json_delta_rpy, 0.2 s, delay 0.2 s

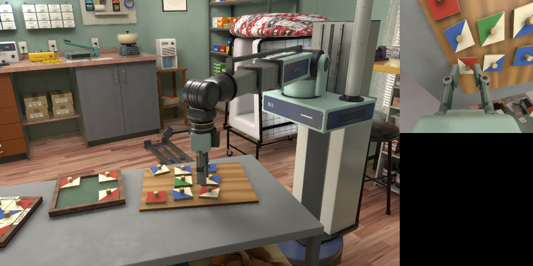R 670 269 69, 1 0 -100, -60 -80 0, 31. Base. Camera 1031 948 475, -44 -83 -34, -88 47 -3

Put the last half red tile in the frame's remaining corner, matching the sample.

{"arm": {"position": {"x": -0.4, "y": 0.7, "z": -2.1}}}
